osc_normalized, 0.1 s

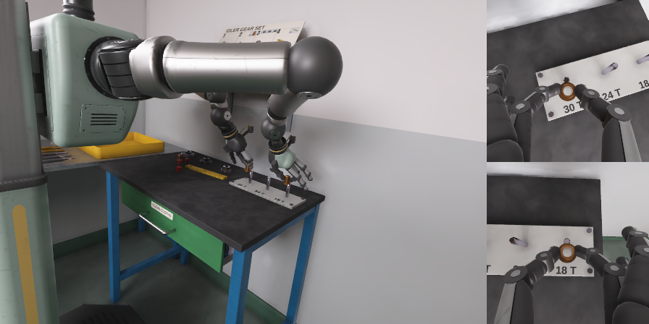R 588 -352 882, 60 0 -80, 8 -99 7, 15, tips 0 -18 145, 23 77 145, 0 14 147, -23 77 145. L 590 -164 886, 57 -20 -80, -36 -93 -2, 15, tips 0 18 145, 23 -82 143, 0 -15 147, -23 -81 143. Base. Camera -204 -759 1153, 76 59 -25, 63 -77 11

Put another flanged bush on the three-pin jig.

[0.040, 0.003, -0.001, 0.000, 0.000, 0.000, 1.00, 0.000, 0.000, 0.000, 0.000, 0.000, 0.000, 0.000, 0.000, 0.000, 0.000, 0.000, 0.000, 0.038, -0.010, -0.002, 0.000, 0.000, 0.000, 1.00, 0.000, 0.000, 0.000, 0.000, 0.000, 0.000, 0.000, 0.000, 0.000, 0.000, 0.000, 0.000, 0.000, 0.000, 0.000]
